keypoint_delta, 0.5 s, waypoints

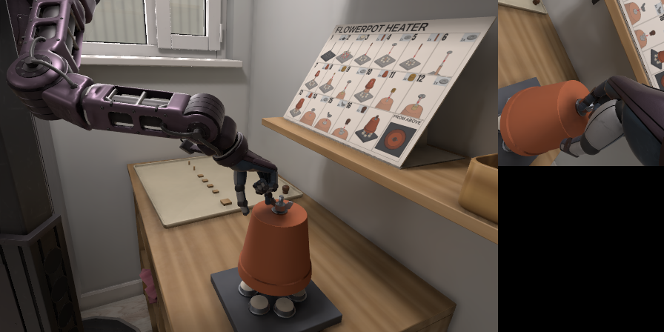R 30 281 522, 20 96 -18, 73 -3 68, 31, tips 12 8 105, 13 66 106, 5 37 62, -8 33 55, -18 32 50. Base. Camera 1319, 2 37 93, 100 -5 0

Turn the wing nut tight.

R536501508504499493506500505t500499500i500506499m500500500l500500500 B500500500
